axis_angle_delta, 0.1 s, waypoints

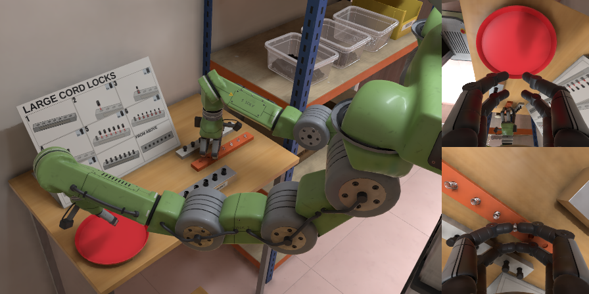R 601 -118 10, 0 0 -100, -45 89 0, 4, tips 18 -10 130, 18 10 130, -18 6 130, -18 -6 130. L 607 303 105, 3 -45 -89, 100 7 0, 21, tips 18 19 146, 18 -19 146, -18 -18 146, -18 19 147. Base. Camera -24 780 943, 42 -64 -64, -81 -58 4

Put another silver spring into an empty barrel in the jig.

right position: -0.2 0.5 3.4; rotation: 0.26 -0.26 -0.93 0.5; gripper: 0.0; thumb: 0.0 0.2 -0.1; index: 0.0 -0.5 -0.2; middle: 0.0 -0.3 -0.2; ring: 0.0 0.3 -0.2
left position: 0.0 0.1 -0.1; rotation: 0.05 0.03 1.00 0.9; gripper: 2.2; thumb: 0.0 0.1 0.0; index: 0.0 0.0 0.0; middle: 0.0 0.0 0.0; ring: 0.0 0.0 0.0
base: -0.1 0.0 0.0
